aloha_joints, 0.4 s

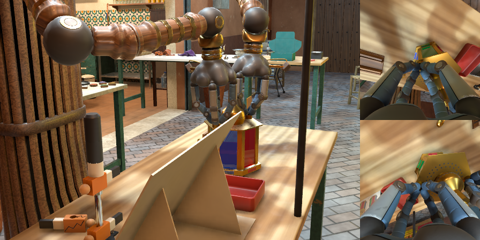R joints 34 53 -90 103 53 -93 49, 607 -14 179, 4 8 -100, 95 31 6, 7, tips 0 -12 177, 15 4 180, 0 15 179, -13 -1 178. L joints 35 85 -116 95 86 -62 -143, 663 133 181, -4 -8 -100, 92 -40 0, 10, tips 0 15 179, 11 0 177, 0 -15 179, -15 0 179. Torso joints 521. Base. Camera 1032 -1125 474, -43 87 -24, 90 44 -2
[0.617, 1.483, -2.016, 1.661, 1.510, -1.083, -2.489, 0.05, 0.000, 0.015, 0.179, 0.011, 0.000, 0.177, 0.000, -0.015, 0.179, -0.015, 0.000, 0.179, 0.585, 0.924, -1.568, 1.797, 0.933, -1.616, 0.850, 0.03, 0.000, -0.012, 0.177, 0.015, 0.004, 0.180, 0.000, 0.015, 0.179, -0.013, -0.001, 0.178, 0.521, 0.000, 0.000, 0.000]

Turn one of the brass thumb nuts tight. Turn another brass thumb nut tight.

[0.617, 1.476, -2.019, 1.656, 1.498, -1.071, -2.513, 0.05, 0.000, 0.014, 0.178, 0.024, 0.010, 0.183, 0.000, -0.014, 0.179, -0.014, 0.000, 0.179, 0.583, 0.915, -1.570, 1.794, 0.921, -1.614, 0.875, 0.05, 0.000, -0.016, 0.181, 0.013, 0.000, 0.180, -0.001, 0.014, 0.179, -0.014, -0.001, 0.179, 0.520, 0.000, 0.000, -0.001]
